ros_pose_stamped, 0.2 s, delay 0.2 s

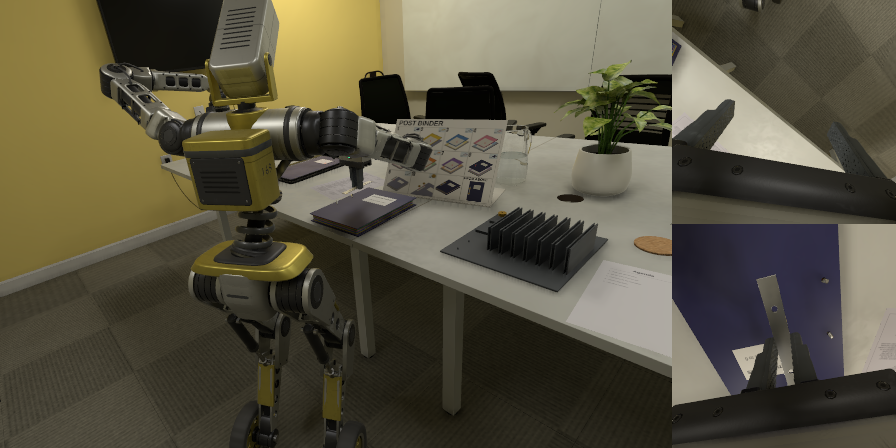R 458 -131 100, 1 -1 -100, 47 88 0, 17. L 364 301 275, 0 0 -100, 0 100 0, 110. Base. Camera -817 -524 548, 85 33 -40, 31 -94 -10
right_pose: {position: {x: 0.4576, y: -0.1310, z: 0.1004}, orientation: {x: 0.240, y: 0.971, z: -0.003, w: 0.007}}
right_gripper: {position: 0.0170}
left_pose: {position: {x: 0.3644, y: 0.3013, z: 0.2745}, orientation: {x: 0.000, y: 1.000, z: 0.000, w: 0.000}}
left_gripper: {position: 0.1100}
base: {forward: 0.0000, left: 0.0000, turn_left: 0.000}

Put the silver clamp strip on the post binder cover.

right_pose: {position: {x: 0.4837, y: -0.0710, z: 0.0746}, orientation: {x: 0.236, y: 0.972, z: 0.002, w: 0.006}}
right_gripper: {position: 0.0000}
left_pose: {position: {x: 0.3643, y: 0.3013, z: 0.2745}, orientation: {x: 0.000, y: 1.000, z: 0.000, w: 0.000}}
